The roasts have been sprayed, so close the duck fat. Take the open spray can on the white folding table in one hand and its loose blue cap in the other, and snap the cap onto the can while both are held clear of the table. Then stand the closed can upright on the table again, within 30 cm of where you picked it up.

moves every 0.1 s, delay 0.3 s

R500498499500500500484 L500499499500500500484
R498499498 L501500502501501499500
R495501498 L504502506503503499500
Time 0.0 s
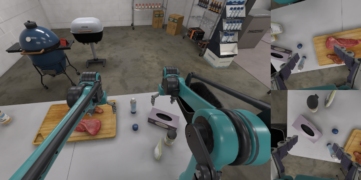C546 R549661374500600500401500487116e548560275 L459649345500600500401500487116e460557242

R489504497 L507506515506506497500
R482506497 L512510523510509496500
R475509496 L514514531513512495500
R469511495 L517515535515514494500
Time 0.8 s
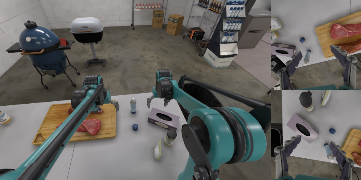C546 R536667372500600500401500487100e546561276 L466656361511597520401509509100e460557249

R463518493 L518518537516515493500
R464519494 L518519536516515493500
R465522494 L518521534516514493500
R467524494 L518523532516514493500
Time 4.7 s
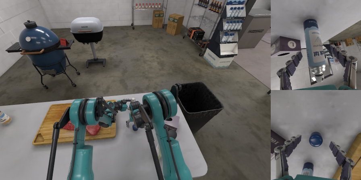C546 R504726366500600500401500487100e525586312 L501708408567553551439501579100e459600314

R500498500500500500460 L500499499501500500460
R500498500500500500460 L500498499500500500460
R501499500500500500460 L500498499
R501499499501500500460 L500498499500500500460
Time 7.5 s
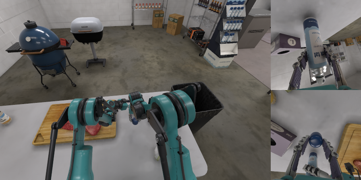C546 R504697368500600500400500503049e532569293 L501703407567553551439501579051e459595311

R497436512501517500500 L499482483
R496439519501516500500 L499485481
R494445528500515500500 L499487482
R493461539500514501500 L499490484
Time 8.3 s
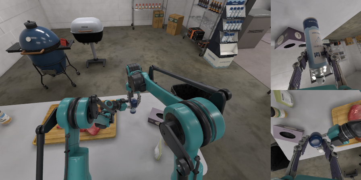C546 R501658382500600499408501540049e535566288 L501693397567553552439500579051e459584303

R499499506 L500495493
hold
hold
hold
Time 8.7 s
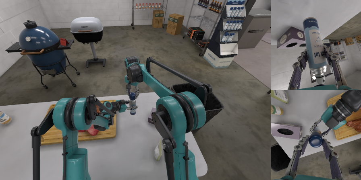C546 R499658392500600500411500546049e533570293 L501691394567553552439501579051e459582300

hold
R500499499
hold
hold
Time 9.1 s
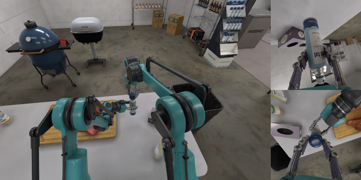C546 R499658392500600500411500546049e533570294 L501691393567553552439501579051e459582300

hold
R499507499 L500495499
R498517499 L500491499
R499533499 L500484499
R500540498 L500480499
R500522498 L500482499
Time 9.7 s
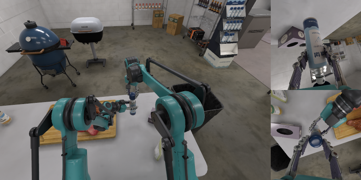C546 R499661392500600500411500546049e533570295 L501690394567553552439501579051e459582300

R500499499500500500490 L501486499
R500494498500500500490
R500496498500500500490
hold
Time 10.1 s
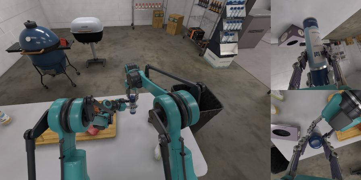C546 R499668392500600500411500546049e532572296 L501686393567553551439500579051e459579297

hold
R500502499
hold
hold
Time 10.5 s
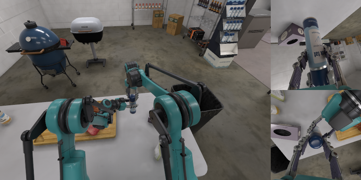C546 R499666392501600500411501546049e532571296 L501685394567553552439501579051e459578296

R500499499
R500496499
R500495499
R500495498
hold
R500497499
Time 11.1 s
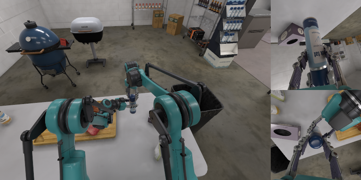C546 R499666392501600500411501546049e532571296 L501685394567553552439501579051e459578296

R500497499
hold
hold
R500497499500500500535
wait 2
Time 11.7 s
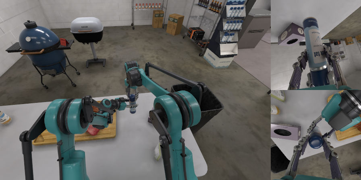C546 R499665392501600500411501546049e532571296 L501684393567553552439501579051e459578296

hold
hold
hold
R500492499 L500500500
R500480499 L500506502
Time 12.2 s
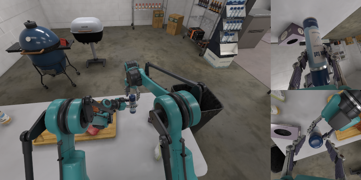C546 R499665392501600500411501546084e532571296 L501685393567553552439501579051e459578296

R504468494 L501516506
R510461485 L502528509
R519466472 L502537511501500501500
R528478460 L502542510
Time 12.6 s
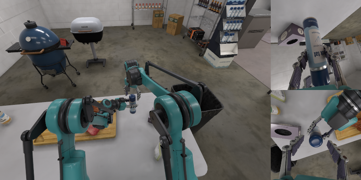C546 R499660392501600500411501546084e533570294 L501687394567553552439501579051e459580298

R533490453 L501538508
R533497452 L500529504
R529499458 L500520502
R522499468 L500513500
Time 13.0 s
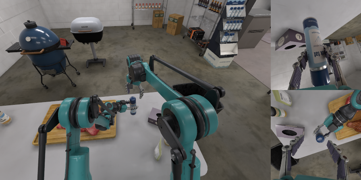C546 R506651383500600500411500546084e539563281 L501700398567553552439500579051e459592308

R513498480 L500508499500500501500
R506499490
R502499496
hold
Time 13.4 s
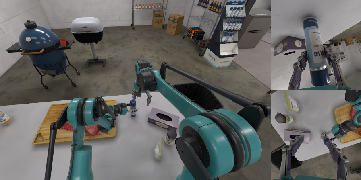C546 R516651369500600500411500546084e543559270 L501708399567553552439499579051e459597312

hold
L499499499500500500540
L499499499500500500540
L500499499500500500540
L500499500500500501540
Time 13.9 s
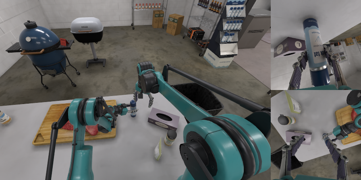C546 R516651368501600500411501546084e543559269 L501708399567553552439499579051e459597312

L500499499500500501531
L500498499
hold
hold
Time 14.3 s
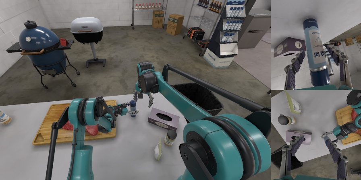C546 R516651368501600500411501546084e543559269 L501708399567553552439499579091e459597312

L499498499
L496495496
L491491492
L482483485
L475475479
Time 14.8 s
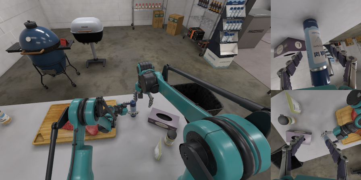C546 R516651368501600500411501546084e543559269 L501708399566554552439499579100e459596312

L469466476
L468460475
L470458477
L475459479
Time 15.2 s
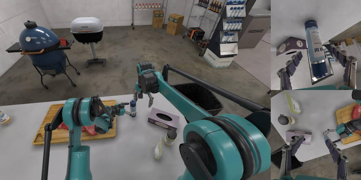C546 R516651368501600500411501546084e543559269 L493701393566554552439499579100e455589306

L481467484
L487476489
L493487495
hold
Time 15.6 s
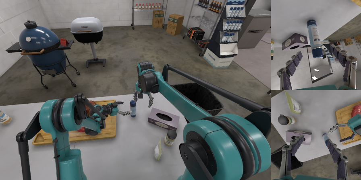C546 R516651368501600500411501546084e543559270 L484687386566554552439499579100e451577295

L500497499
hold
hold
hold
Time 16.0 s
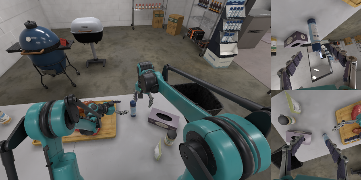C546 R516651368501600500411501546084e543559270 L482684385566554552439499579099e450575292

hold
hold
hold
hold
